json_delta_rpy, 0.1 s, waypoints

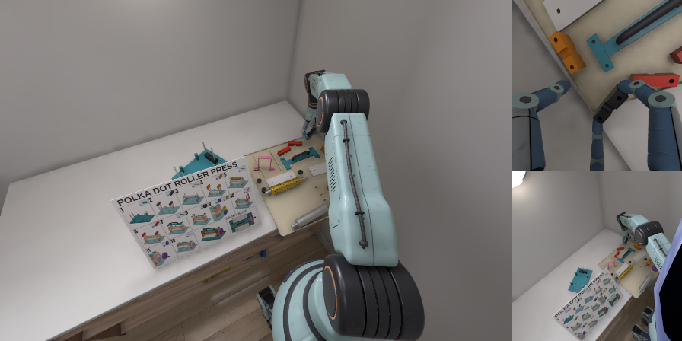R 539 -382 72, -17 -16 -97, 87 43 -23, 80, tips 0 -53 147, 42 20 147, -38 23 147. Base. Head -26 54. Camera 37 178 732, 52 -25 -81, -44 -90 0

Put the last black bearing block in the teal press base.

{"arm": {"position": {"x": 1.3, "y": 22.5, "z": 15.7}, "rotation": {"roll": 0.9, "pitch": -0.4, "yaw": 4.5}, "grip": 0.46, "thumb": {"thumb_x": 0.0, "thumb_y": 0.8, "thumb_z": 0.1}, "index": {"index_x": -7.4, "index_y": -0.1, "index_z": -0.8}, "middle": {"middle_x": 8.7, "middle_y": -1.2, "middle_z": -1.0}}, "base": {"forward": -0.6, "left": 0.2, "turn_left": 0.0}, "head": {"pan": -0.1, "tilt": -0.3}}
